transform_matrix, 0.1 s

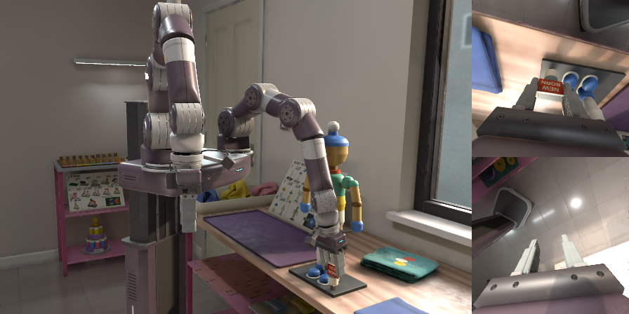R 305 -394 327, 0 0 -100, 68 -73 0, 45. L 469 106 80, 11 20 -97, -89 46 0, 47. Base. Camera 856 -1091 606, -52 84 -15, 85 53 1
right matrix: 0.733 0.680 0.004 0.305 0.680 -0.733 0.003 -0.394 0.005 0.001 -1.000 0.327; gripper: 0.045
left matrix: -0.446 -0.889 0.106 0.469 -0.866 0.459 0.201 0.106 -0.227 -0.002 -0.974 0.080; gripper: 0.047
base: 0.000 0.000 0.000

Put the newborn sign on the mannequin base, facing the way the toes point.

right matrix: 0.733 0.680 0.004 0.305 0.680 -0.733 0.003 -0.394 0.005 0.001 -1.000 0.326
left matrix: -0.445 -0.889 0.110 0.468 -0.865 0.459 0.205 0.106 -0.233 -0.004 -0.972 0.075; gripper: 0.038
